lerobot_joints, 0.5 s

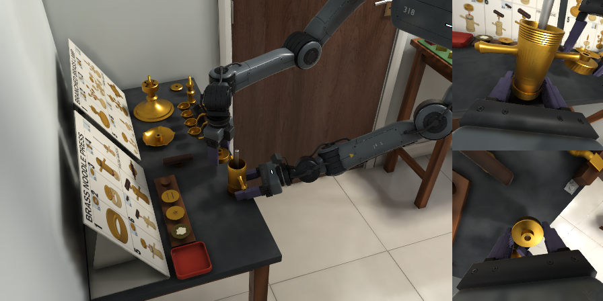R joints 42 5 5 48 -53 -91 -70, 625 -256 860, 0 -1 -100, -90 -43 0, 59. L joints 32 -10 -61 34 17 5 -148, 639 -142 818, 82 -51 -26, -53 -85 0, 59. Torso joints 483. Base. Camera 1206 605 1750, -44 -63 -64, -81 59 -2
{"right_j1.pos": 42.4, "right_j2.pos": 4.6, "right_j3.pos": 5.4, "right_j4.pos": 47.9, "right_j5.pos": -52.9, "right_j6.pos": -90.7, "right_j7.pos": -69.8, "right_grip.pos": 63, "left_j1.pos": 32.5, "left_j2.pos": -10.4, "left_j3.pos": -61.0, "left_j4.pos": 33.9, "left_j5.pos": 17.5, "left_j6.pos": 5.0, "left_j7.pos": -147.5, "left_grip.pos": 63, "t1.pos": 483.0, "forward.pos": 0.0, "left.pos": 0.0, "turn_left.pos": 0.0}

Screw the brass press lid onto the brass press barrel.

{"right_j1.pos": 47.7, "right_j2.pos": -6.5, "right_j3.pos": 24.3, "right_j4.pos": 57.5, "right_j5.pos": -64.1, "right_j6.pos": -114.9, "right_j7.pos": -87.7, "right_grip.pos": 53, "left_j1.pos": 32.4, "left_j2.pos": -10.4, "left_j3.pos": -61.0, "left_j4.pos": 33.9, "left_j5.pos": 17.6, "left_j6.pos": 5.2, "left_j7.pos": -147.5, "left_grip.pos": 53, "t1.pos": 483.4, "forward.pos": 0.0, "left.pos": 0.0, "turn_left.pos": 0.0}
